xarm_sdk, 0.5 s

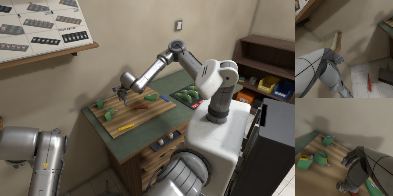R 650 -177 116, -2 0 -100, 86 -51 -1, 55, tips 13 15 134, 25 86 135, 7 86 135, -11 43 71. L 521 430 250, 0 0 -100, -100 0 0, 104, tips 9 10 133, 25 -112 135, 7 -113 135, -11 -113 131. Base. Camera -2 511 761, 46 -69 -56, -84 -54 -3
right.set_servo_cartesian([650.1, -177.1, 116.0, -179.3, 0.7, 59.5])
right.set_gripper_position(449)
right.move_thumb(12.8, 15.2, 134.0)
right.move_index(25.3, 86.2, 135.3)
right.move_middle(7.0, 86.1, 135.1)
right.move_ring(-10.7, 43.3, 71.4)
left.set_servo_cartesian([520.6, 429.9, 249.6, 179.9, 0.0, -90.0])
left.set_gripper_position(850)
left.move_thumb(8.8, 9.9, 133.1)
left.move_index(24.9, -112.5, 134.8)
left.move_middle(6.5, -112.6, 135.3)
left.move_ring(-11.4, -113.3, 131.3)
base.move(0.0, 0.0, 0.0)

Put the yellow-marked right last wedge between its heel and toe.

right.set_servo_cartesian([709.0, -69.1, 99.8, -179.8, 0.0, 73.8])
right.set_gripper_position(448)
right.move_thumb(12.7, 15.5, 134.0)
right.move_index(25.2, 86.1, 135.4)
right.move_middle(6.9, 86.3, 135.1)
right.move_ring(-10.6, 43.3, 70.6)
left.set_servo_cartesian([520.6, 430.0, 249.3, 179.9, -0.1, -90.0])
base.move(0.0, 0.1, 0.0)
